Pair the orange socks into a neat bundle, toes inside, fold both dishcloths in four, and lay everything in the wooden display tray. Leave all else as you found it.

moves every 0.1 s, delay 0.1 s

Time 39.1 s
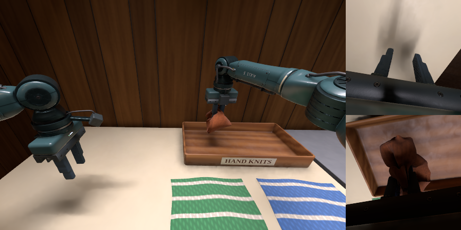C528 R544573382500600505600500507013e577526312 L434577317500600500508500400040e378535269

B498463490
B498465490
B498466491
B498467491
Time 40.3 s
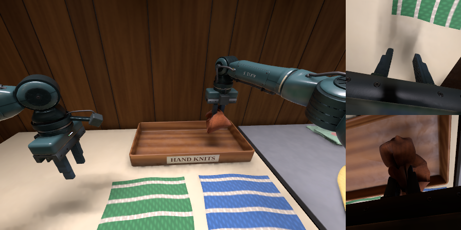C528 R544573382500600505600500507013e577526312 L434577317500600500508500400040e378535269

B499486496
B499489497
B500492498
L500500500 B500494499
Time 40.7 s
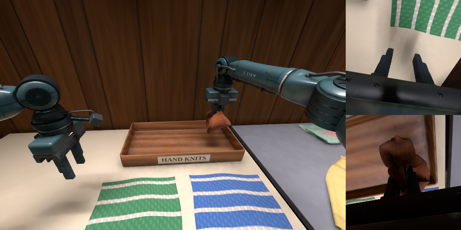C528 R544573382500600505600500507013e577526312 L434577317500600500508500400040e378535269

hold
R500500500
hold
hold
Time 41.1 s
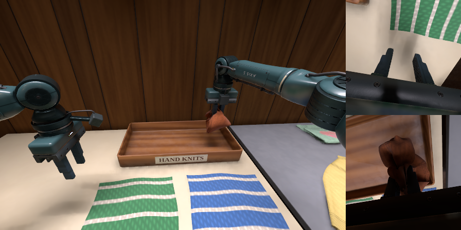C528 R544573382500600505600500507013e577525312 L434577317500600500508500400040e378535269

hold
hold
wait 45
R499524499497500500500
R499547497495500500500
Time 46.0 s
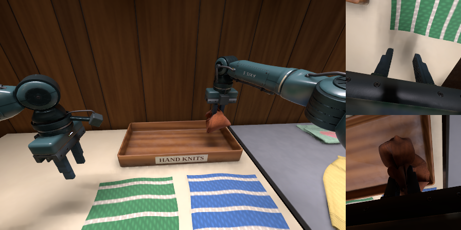C528 R544573382500600505600500507013e577526312 L434577317500600500508500400040e378535269

R500553498496500499500
R500543499
R499538499
R500536500500500500540
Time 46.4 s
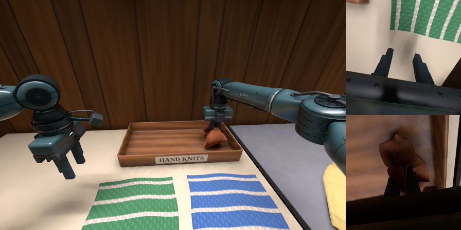C528 R543594382500600500600500508013e576535314 L434577317500600500508500400040e378535269

R501522500500500501540
R500508500500500501540
R500500500500500500540
R500500500500500500538
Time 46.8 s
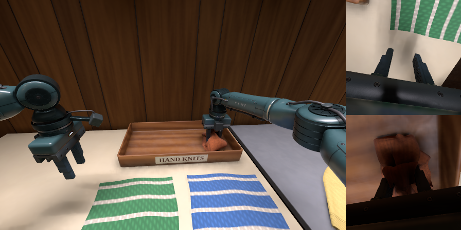C528 R544602382500600500600500508041e577540314 L434577317500600500508500400040e378535269

hold
hold
hold
hold
